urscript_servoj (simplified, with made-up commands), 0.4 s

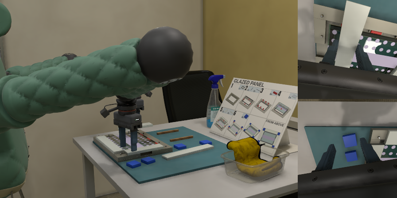R joints 113 41 -112 135 -83 74 69, 523 -87 94, 0 0 -100, -36 93 0, 56. L joints 103 56 -104 123 94 -83 -108, 642 233 85, 0 0 -100, 11 -99 0, 39. Torso joints 490. Camera 233 -1225 476, 31 94 -18, 95 -32 -3
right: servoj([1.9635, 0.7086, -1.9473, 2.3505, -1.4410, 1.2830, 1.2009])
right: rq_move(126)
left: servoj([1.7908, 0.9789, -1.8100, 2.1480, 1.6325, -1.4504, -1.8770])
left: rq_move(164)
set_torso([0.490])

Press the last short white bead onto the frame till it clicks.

right: servoj([1.9630, 0.7088, -1.9479, 2.3491, -1.4408, 1.2832, 1.1992])
left: servoj([1.8056, 1.1782, -1.8226, 2.2586, 1.6114, -1.4843, -1.9612])
left: rq_move(182)
